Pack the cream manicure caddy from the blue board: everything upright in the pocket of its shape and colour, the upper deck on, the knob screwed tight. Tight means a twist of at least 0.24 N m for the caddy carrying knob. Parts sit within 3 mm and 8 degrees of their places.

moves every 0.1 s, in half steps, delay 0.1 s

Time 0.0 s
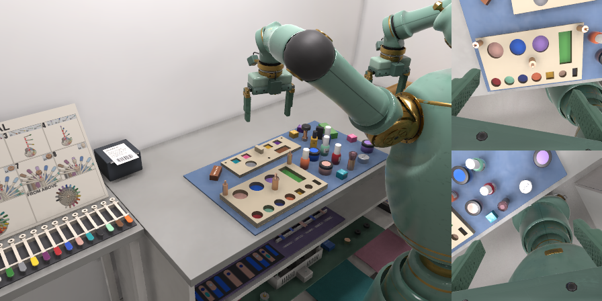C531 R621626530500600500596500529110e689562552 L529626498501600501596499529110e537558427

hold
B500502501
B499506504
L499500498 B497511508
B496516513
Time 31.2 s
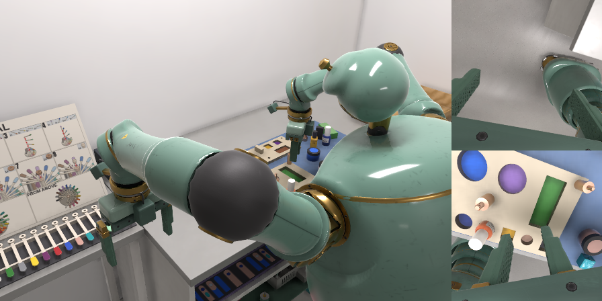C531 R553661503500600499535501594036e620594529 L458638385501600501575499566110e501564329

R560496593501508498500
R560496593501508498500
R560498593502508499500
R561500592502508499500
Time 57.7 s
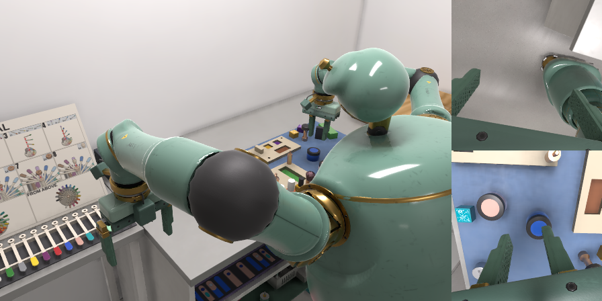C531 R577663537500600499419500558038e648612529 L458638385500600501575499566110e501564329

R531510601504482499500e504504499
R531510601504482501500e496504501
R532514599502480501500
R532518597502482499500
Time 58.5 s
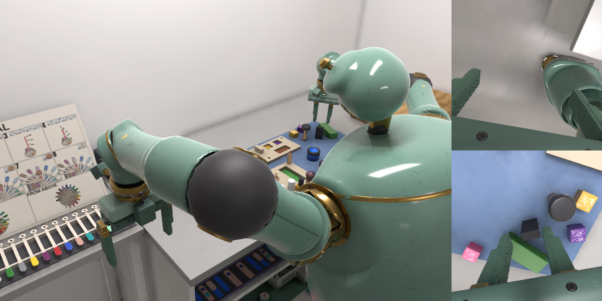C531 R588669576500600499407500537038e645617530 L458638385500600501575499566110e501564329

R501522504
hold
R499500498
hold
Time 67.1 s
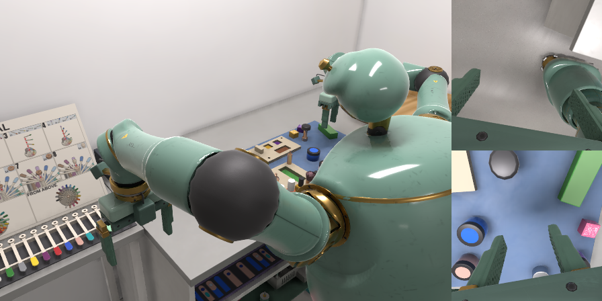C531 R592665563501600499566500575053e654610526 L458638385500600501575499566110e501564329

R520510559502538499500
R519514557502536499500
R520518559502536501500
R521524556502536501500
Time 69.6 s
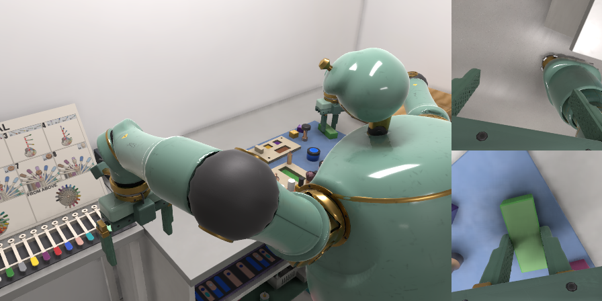C531 R599684588501600500595499530034e642616531 L458638385500600501575499566110e501564329

R501480498
R499458496
R492434488500498500500
R486422473500496500500
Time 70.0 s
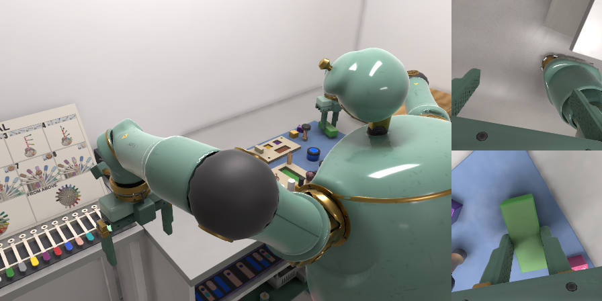C531 R599680588501600500595499530034e642614531 L458638385500600501575499566110e501564329

R472424448500494500500e522464489
R458436425500490500500e522466489
R448450411498488501500
R444462406498488499500
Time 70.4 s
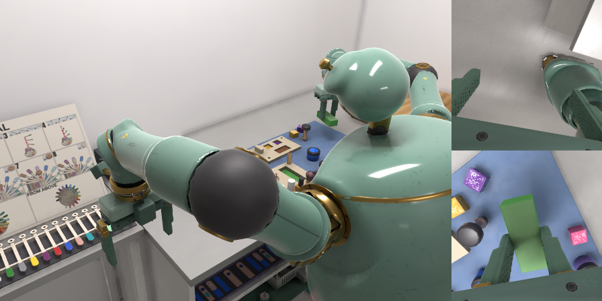C531 R595667580501600501594499533034e647608529 L458638385500600501575499566110e501564329

R442470405498488499500
R441476401498486499500
R440484399496486501500
R441488401498486501500
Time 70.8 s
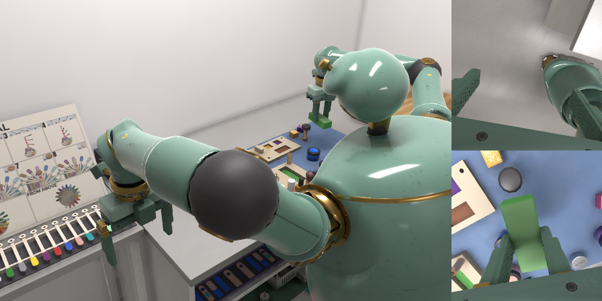C531 R583659561501600501591498541034e647604528 L458638385500600501575499566110e501564329

R441494401498486501500
R438498400498486501500
R438502398498488501500e447474506
R440508399498488501500e443476505
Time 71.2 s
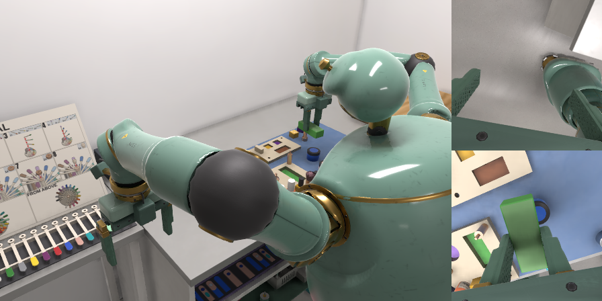C531 R569657538501600501586499552034e641600529 L458638385500600501575499566110e501564329

R443518400498486501500e437480505
R444528406496486501500
R454540424498490501500
R469556445498494501500
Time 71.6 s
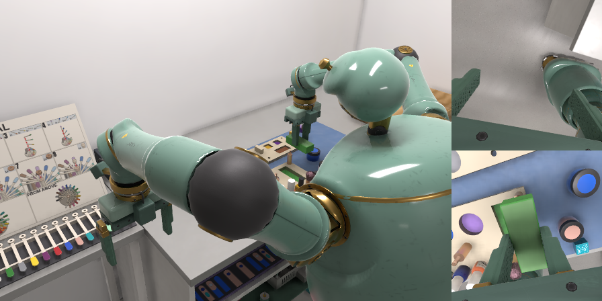C531 R558659520501600501581499558034e627595530 L458638385500600501575499566110e501564329

R483564472499496502500
R495562489
R499550498
R502536499500500500500
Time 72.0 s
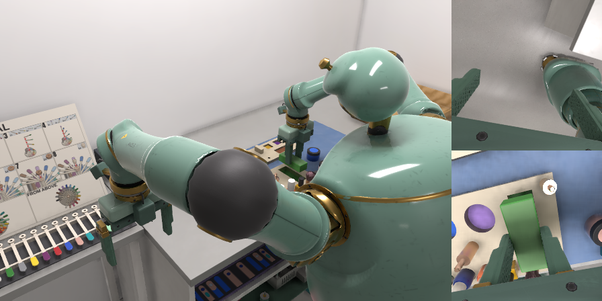C531 R553672511500600500579500562034e620601532 L458638385500600501575499566110e501564329

R500520500
hold
hold
R501498498
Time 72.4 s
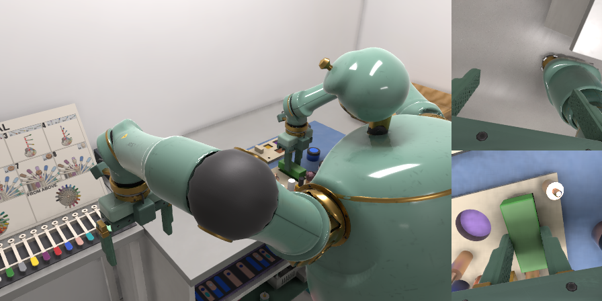C531 R552677511501600500579500562034e619604532 L458638385500600501575499566110e501564329

hold
R503500497
R503502497
R503504497
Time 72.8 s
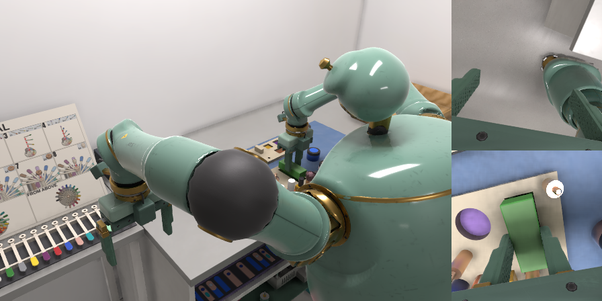C531 R553677510500600500579500562034e619604532 L458638385500600501575499566110e501564329

R502506499
R502508499
R500510500
R499512498
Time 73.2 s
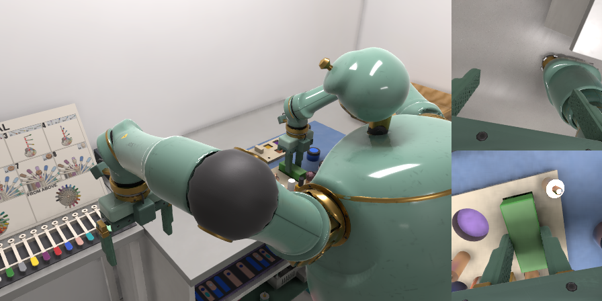C531 R553679510500600500579500562034e619604532 L458638385500600501575499566110e501564329

R501514498
R502514499
R502512499
R502508499
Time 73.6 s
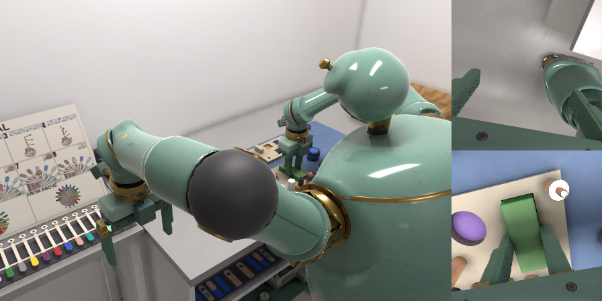C531 R553682510500600500579500562034e619606533 L458638385500600501575499566110e501564329

hold
hold
hold
R500500500500500500510
hold
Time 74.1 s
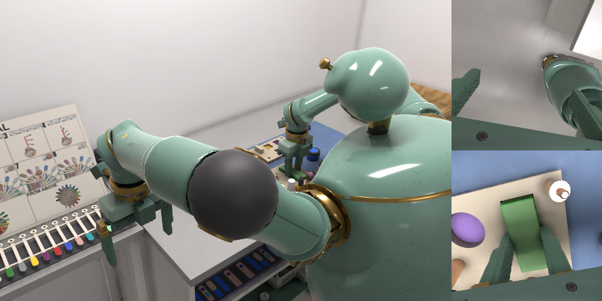C531 R553683510500600500579500562034e619607533 L458638385500600501575499566110e501564329

hold
hold
R502490499
R502478499
R511470503
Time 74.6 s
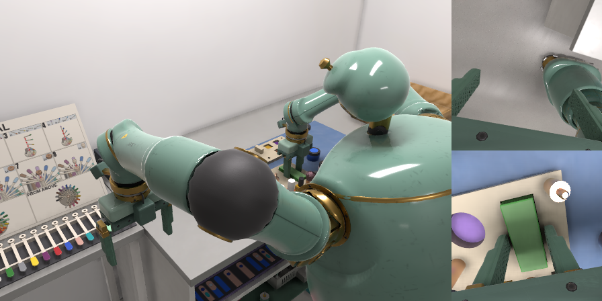C531 R553682510500600500579500562044e619606533 L458638385500600501575499566110e501564329

R530466508
R553466517500500500520
R575470525
R588478528
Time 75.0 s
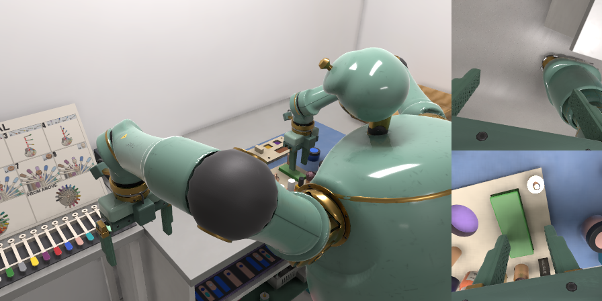C531 R557677511500600500579500562044e627603532 L458638385501600501575499566110e501564329

R592486528
R583494527
R565504522
R542516514
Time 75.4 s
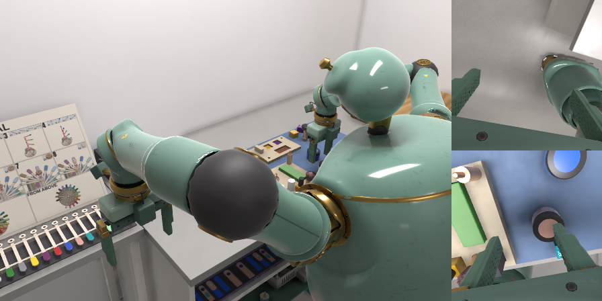C531 R577672518500600500578500562064e648606528 L458638385501600501575499566110e501564329

R521526506
R507524502
R502512499
hold
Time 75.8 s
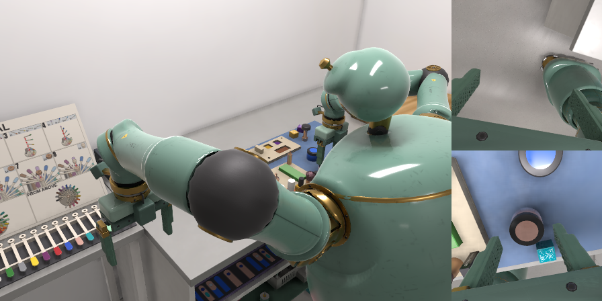C531 R582677520500600500579500562064e653610527 L458638385500600501575499566110e501564329

hold
hold
R498512501
R498526501
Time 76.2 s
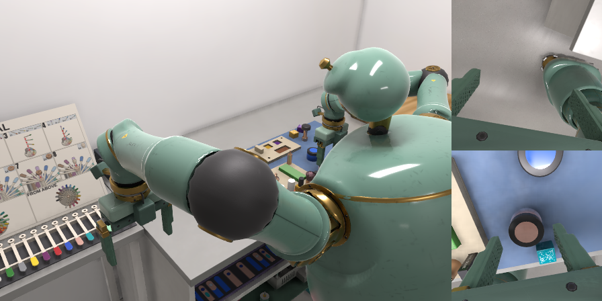C531 R582677520500600500579500562064e653610527 L458638385500600501575499566110e501564329

R500530500
R502526499
R502516499
hold
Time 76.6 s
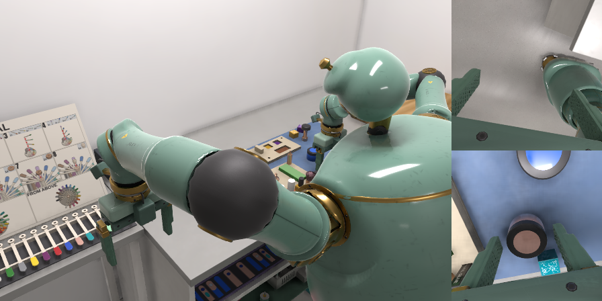C531 R582683520501600500579500562064e652612527 L458638385500600501575499566110e501564329

hold
R499498498500500500460
R499498498500500500460
R500498500500500500460
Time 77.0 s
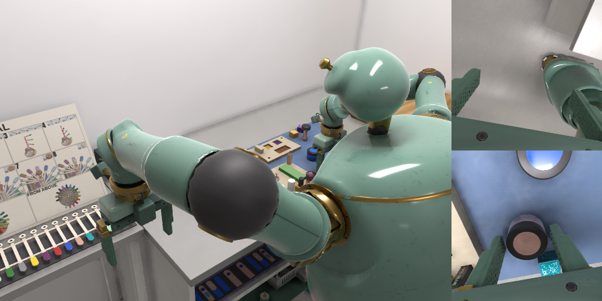C531 R582683520501600500579500562045e652612527 L458638385500600501575499566110e501564329

R500500500500500500490
R500496500500500500490
R499482498500500500490
R495462497
R476444489
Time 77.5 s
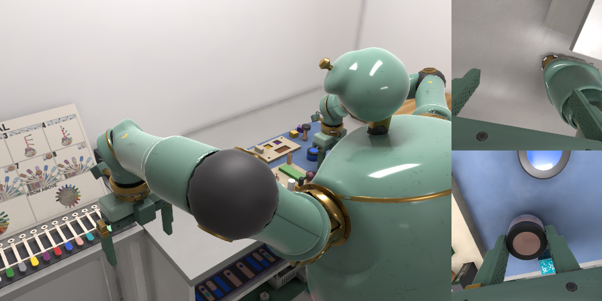C531 R582682520501600500579500562045e652612527 L458638385500600501575499566110e501564329

R453434477500500500500
R433438466
R421450459
R413462455
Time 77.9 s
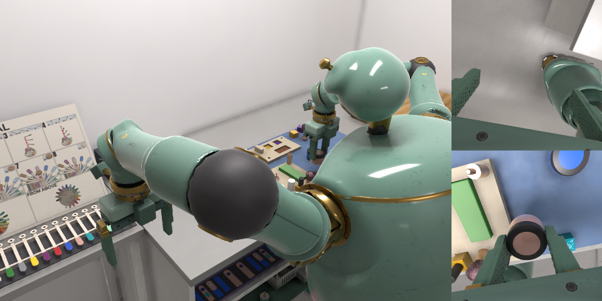C531 R573670516501600500579499562045e644604529 L458638385500600501575499566110e501564329

R409468455
R409476455
R408482453499500502500
R406488453
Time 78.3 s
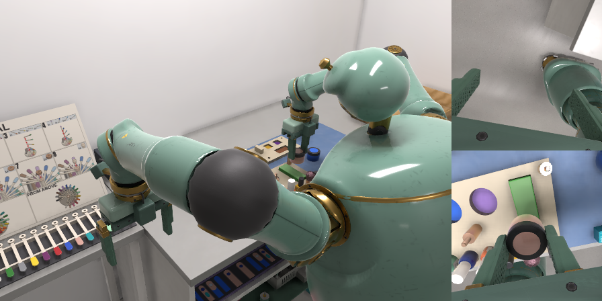C531 R552663505501600500579499562045e622595530 L458638385500600501575499566110e501564329

R406490453
R406496453
R406500453
R406508453
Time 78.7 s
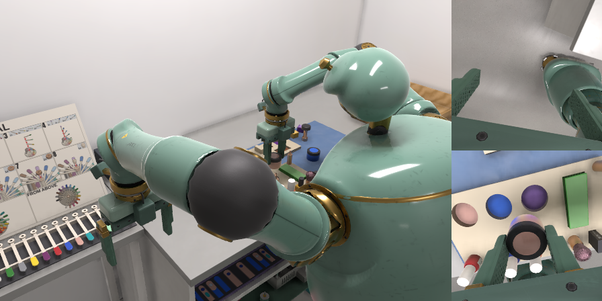C531 R535661496501600499579499562045e600592525 L458638385500600501575499566110e501564329

R407516455
R414528459
R426540464
R453546477
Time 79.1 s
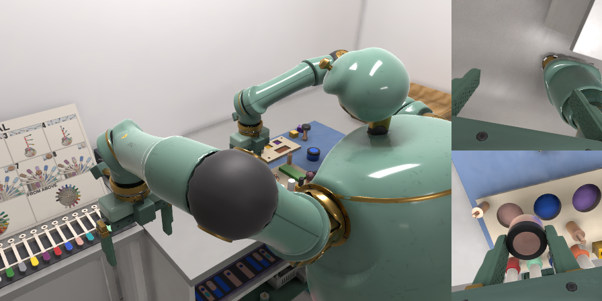C531 R516665487501600499579499562045e580594517 L458638385500600501575499566110e501564329

R479548492
R496542499501500502500
R501532502
R501516502
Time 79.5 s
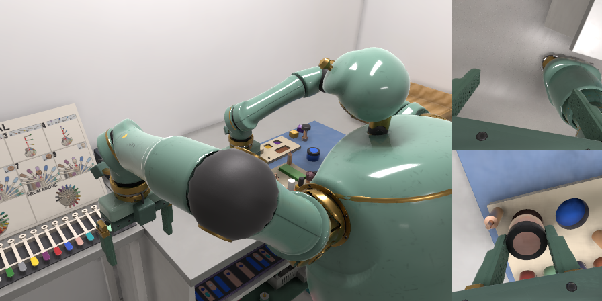C531 R510674483501600499579500562045e573601514 L458638385500600501575499566110e501564329

hold
hold
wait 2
R502506499
R504514499
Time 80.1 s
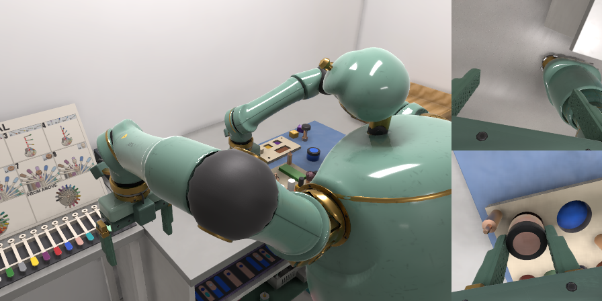C531 R510676484500600499579500562045e573602514 L458638385500600501575499566110e501564329

R504516499
R502512499
R502510499
R499512498
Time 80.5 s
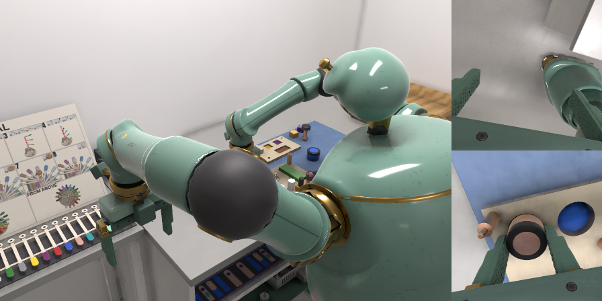C531 R510679483500600499579500562045e573604514 L458638385500600501575499566110e501564329

R499514498
R500512500
R502506499
R502502499
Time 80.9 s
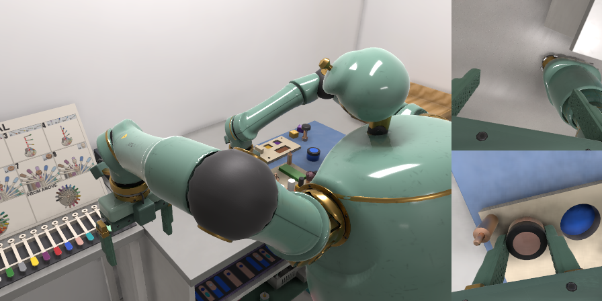C531 R510682483501600499579500562045e572606514 L458638385500600501575499566110e501564329

hold
hold
R502500499500500500510
hold
hold
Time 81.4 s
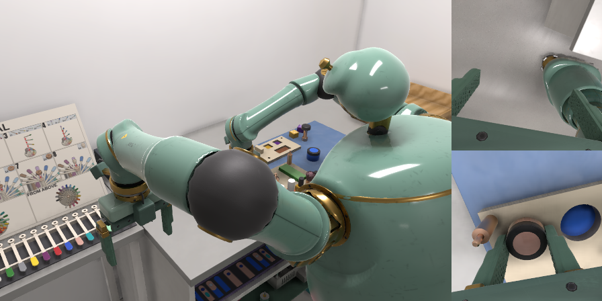C531 R510682483500600500579500562050e572606514 L458638385500600501575499566110e501564329

hold
R500490500
R500474500
R506462505
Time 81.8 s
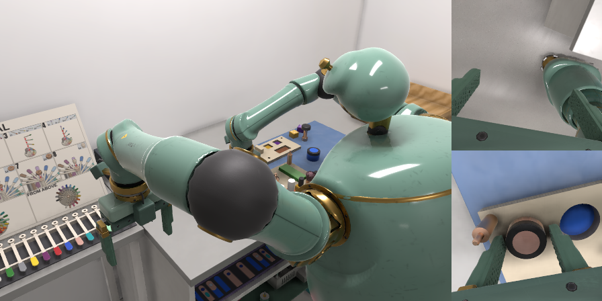C531 R510681483500600499579500562055e572606514 L458638385500600501575499566110e501564329

R514460510
R531464526
R554468546
R571472562500500500509
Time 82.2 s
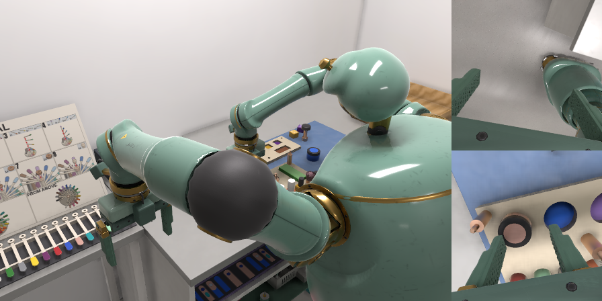C531 R514674487500600500579500562055e577601516 L458638385501600501575499566110e501564329

R579476568
R582480569
R582482569
R582484569
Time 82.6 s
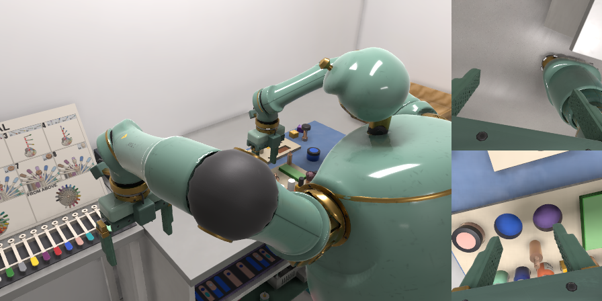C531 R531669502499600500579501562064e595597526 L458638385501600501575499566110e501564329

R582488571
R584492571
R584494571
R584496571
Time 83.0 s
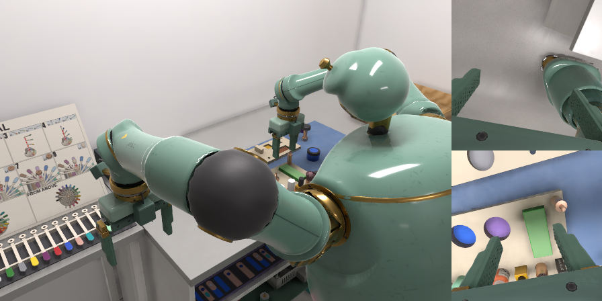C531 R548666516499600500579501562064e615598531 L458638385501600501575499566110e501564329

R582500571
R582504571
R583510573
R577522567
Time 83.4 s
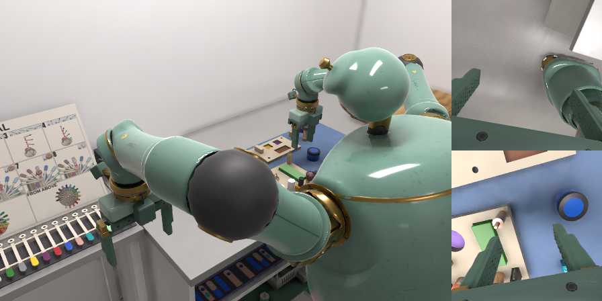C531 R564667531499600500579501562064e635602531 L458638385501600501575499566110e501564329

R564536554
R545544537
R522542518
R506530505
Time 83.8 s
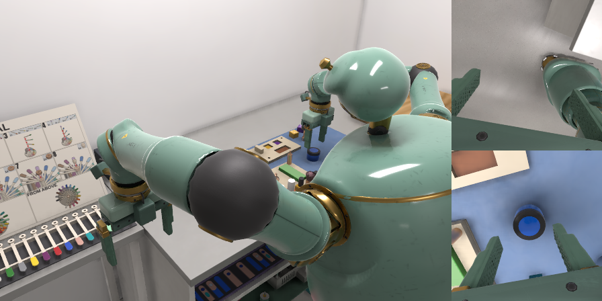C531 R576674542500600500579500562064e646609529 L458638385500600501575499566110e501564329

R500514500
hold
hold
R500514500
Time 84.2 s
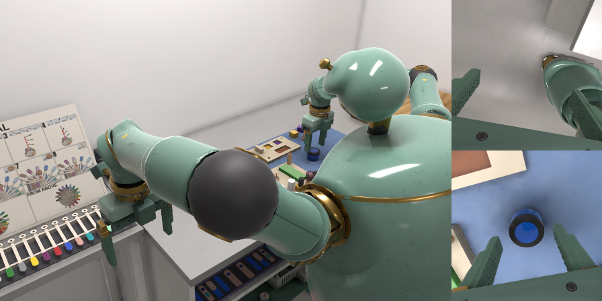C531 R576677542500600500579500562064e647610529 L458638385500600501575499566110e501564329

R500526500
R500532500
R500526500
R502516499
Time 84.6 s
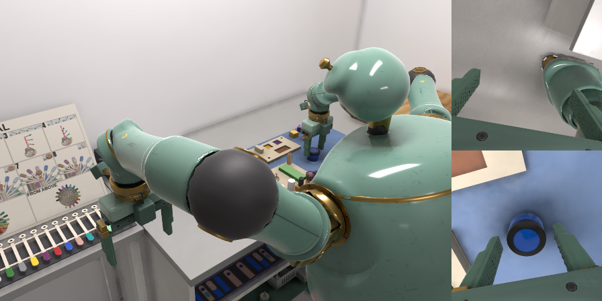C531 R576682542500600500579500562064e646612530 L458638385500600501575499566110e501564329

hold
hold
R499498498500500500460
R499500498500500500460
R500500500500500500460
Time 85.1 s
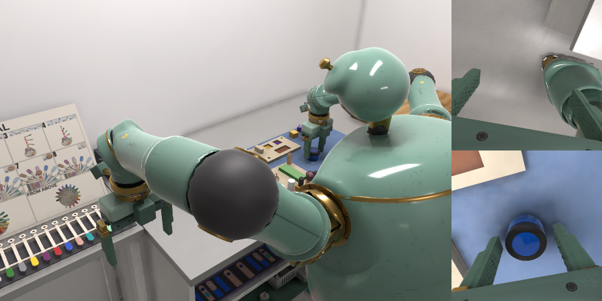C531 R576684542500600500579500562064e646613530 L458638385500600501575499566110e501564329

R502500499500500500490
R500496500500500500490
R500480500500500500490
R499458498
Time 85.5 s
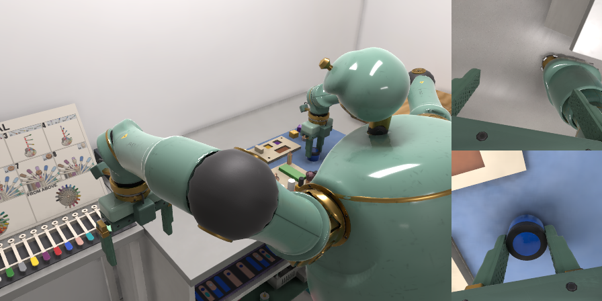C531 R576684542500600500579500562045e646613530 L458638385500600501575499566110e501564329

R488432489500498500500
R473416475500494500500e479454500
R453422456499486498500
R436438442499482498500
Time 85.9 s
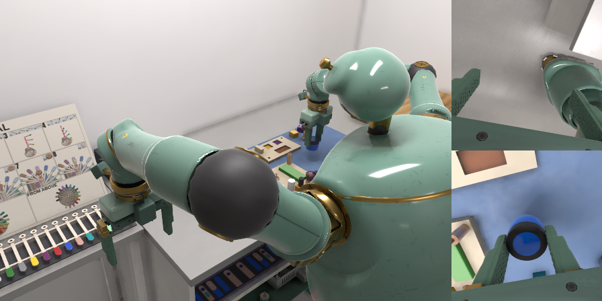C531 R573671540500600500577500563045e645607529 L458638385500600501575499566110e501564329

R423460433500480500500
R420476428500478500500
R418488424498478501500
R417496425498478501500
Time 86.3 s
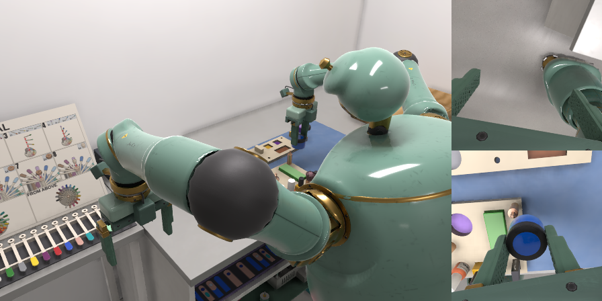C531 R556662524501600500566499575045e630599531 L458638385500600501575499566110e501564329

R417506425499478502500
R417512425501478502500
R419518426501478502500
R420522428499478502500
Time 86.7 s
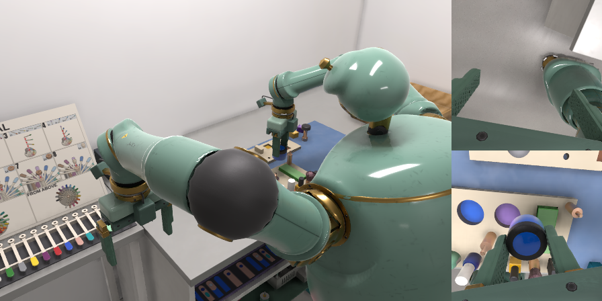C531 R539663508501600500553499585045e610597530 L458638385500600501575499566110e501564329

R425530433499480502500
R434536441501482502500
R455538461501488502500
R478538482501494502500
